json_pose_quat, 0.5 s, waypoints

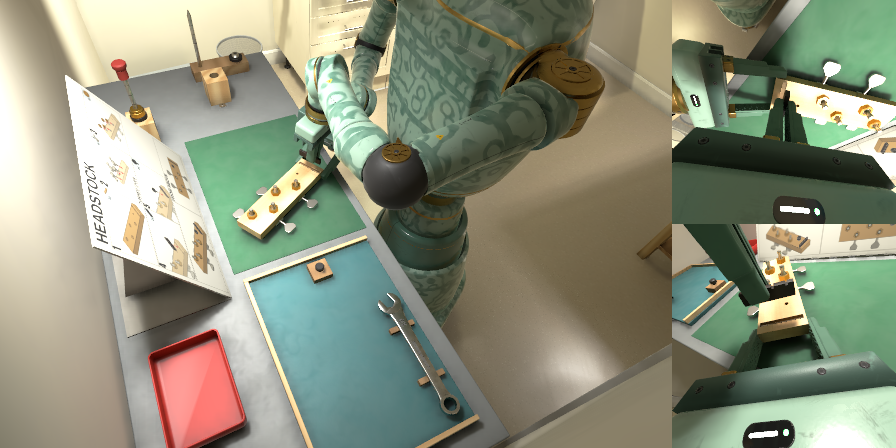R 354 -64 25, 80 49 -34, 52 -85 0, 63. L 361 -43 85, 8 -12 -99, 85 53 1, 5. Base. Camera 642 602 751, -29 -54 -79, -90 42 5
{"right": {"position": [0.354, -0.064, 0.025], "rotation": [0.156, -0.789, -0.220, -0.552], "gripper": 0.063}, "left": {"position": [0.361, -0.043, 0.085], "rotation": [0.065, 0.485, 0.872, -0.033], "gripper": 0.005}, "base": [0.000, 0.000, 0.000]}

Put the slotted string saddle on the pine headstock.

{"right": {"position": [0.354, -0.064, 0.024], "gripper": 0.053}, "left": {"position": [0.361, -0.047, 0.069], "rotation": [0.068, 0.483, 0.872, -0.036], "gripper": 0.000}}
